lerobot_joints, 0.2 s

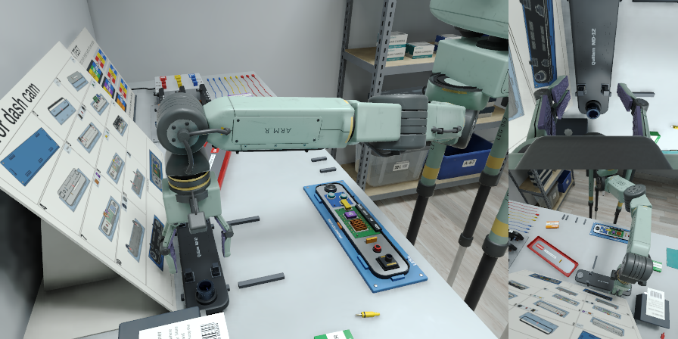R joints -38 110 104 42 66 96 -92, 872 203 59, 0 -1 -100, -100 0 0, 81. Torso joints 538. Base. Camera 888 676 507, -21 -83 -52, -97 25 -2
{"j1.pos": -38.4, "j2.pos": 110.0, "j3.pos": 103.5, "j4.pos": 41.5, "j5.pos": 66.5, "j6.pos": 96.3, "j7.pos": -92.2, "grip.pos": 67, "t1.pos": 537.9, "forward.pos": 0.0, "left.pos": 0.0, "turn_left.pos": 0.0}

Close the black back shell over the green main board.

{"j1.pos": -38.7, "j2.pos": 110.1, "j3.pos": 103.4, "j4.pos": 42.1, "j5.pos": 66.5, "j6.pos": 96.1, "j7.pos": -92.3, "grip.pos": 67, "t1.pos": 537.9, "forward.pos": 0.1, "left.pos": 0.1, "turn_left.pos": 0.0}
